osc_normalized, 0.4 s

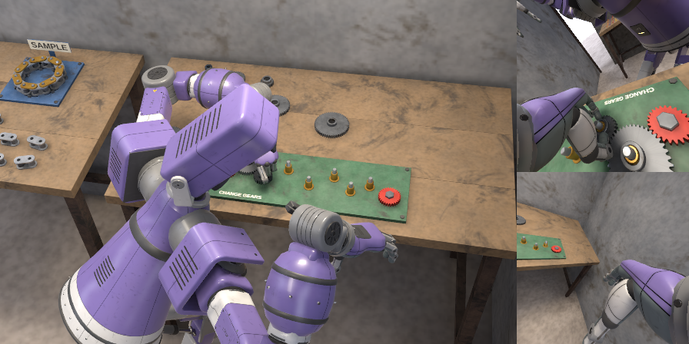R 320 -364 307, 0 0 -100, 100 0 0, 96, tips 15 -12 123, 21 106 124, 4 106 125, -13 107 122. L 371 160 26, 1 -1 -100, 29 96 0, 15, tips 16 -27 107, 17 -69 109, 6 -45 63, -10 -43 55. Base. Camera -134 -956 1390, 27 61 -74, 88 -47 -6

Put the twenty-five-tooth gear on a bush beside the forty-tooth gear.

[0.000, 0.000, 0.000, 0.000, 0.000, 0.000, -1.00, 0.000, 0.000, 0.000, 0.000, 0.000, 0.000, 0.000, 0.000, 0.000, 0.000, 0.000, 0.000, 0.000, 0.000, 0.031, 0.000, 0.000, 0.007, 0.45, -0.004, 0.058, 0.001, -0.004, -0.046, -0.006, 0.000, 0.008, 0.036, 0.000, 0.006, 0.028, 0.000, 0.000, 0.000]
